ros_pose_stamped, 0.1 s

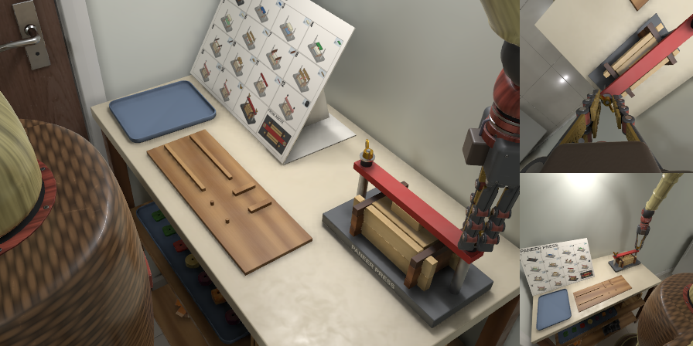R 637 -149 164, 0 1 -100, 50 86 1, 24. Camera 140 -510 732, 32 69 -66, 91 -42 0
pose: {position: {x: 0.6373, y: -0.1494, z: 0.1642}, orientation: {x: 0.261, y: 0.965, z: 0.006, w: 0.000}}
gripper: {position: 0.0240}

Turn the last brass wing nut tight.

pose: {position: {x: 0.6405, y: -0.1481, z: 0.1645}, orientation: {x: 0.261, y: 0.965, z: 0.006, w: 0.002}}
gripper: {position: 0.0098}
